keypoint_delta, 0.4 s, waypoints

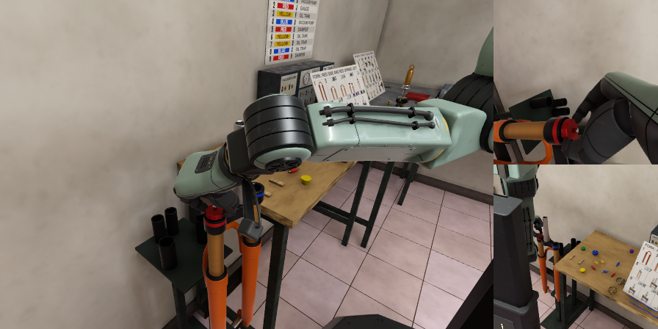R -52 318 405, 14 87 48, -96 0 29, 17, tips 19 31 148, 20 81 150, 8 53 84, -13 49 75. Base. Camera 622, 2 48 88, 100 -3 0

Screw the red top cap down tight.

R465499524542500447588500462t504524493i504476492m500500495r500501496
